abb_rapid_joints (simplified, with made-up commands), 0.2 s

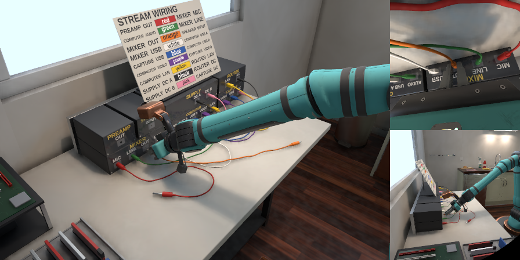R joints -12 12 113 -60 10 67, 865 134 36, 78 1 -63, -1 100 1, 10. Camera 201 656 677, 56 -62 -56, -74 -67 0
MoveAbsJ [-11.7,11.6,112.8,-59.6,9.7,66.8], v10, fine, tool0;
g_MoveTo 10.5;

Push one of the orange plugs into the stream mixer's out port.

MoveAbsJ [-11.6,11.7,112.7,-59.2,9.6,66.4], v10, fine, tool0;
g_MoveTo 0.0;
